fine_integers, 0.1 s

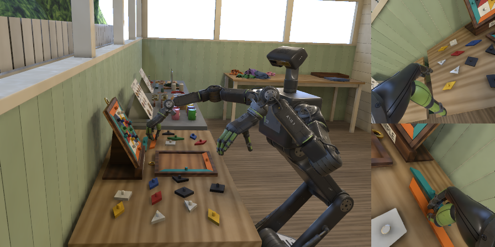R 608 -477 29, 0 0 -100, 97 26 0, 8, tips 15 33 125, 24 55 125, 6 57 125, -10 40 66, -21 39 60. L 453 378 259, 0 0 -100, -100 0 0, 96, tips 15 12 123, 21 -106 124, 4 -106 125, -13 -107 122, -28 -104 102. Base. Camera 915 1416 666, -25 -93 -27, -97 25 3
60831,-47688,2858,-19096,-24912,-11,774,1479,3299,12461,2383,5452,12526,622,5694,12520,-974,3996,6578,-2140,3873,5979,45310,37793,25911,22201,-22196,-17,9600,1505,1197,12309,2111,-10565,12424,397,-10619,12530,-1255,-10691,12154,-2815,-10438,10222,0,0,0

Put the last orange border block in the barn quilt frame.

60824,-47709,2853,-19097,-24911,-11,0,1590,4188,12274,2291,5271,12446,574,5275,12423,-974,3996,6280,-2042,3882,5669,45306,37787,25915,22190,-22188,-2,9600,1502,1197,12309,2112,-10565,12424,397,-10619,12530,-1257,-10691,12154,-2816,-10437,10222,-13,5,1
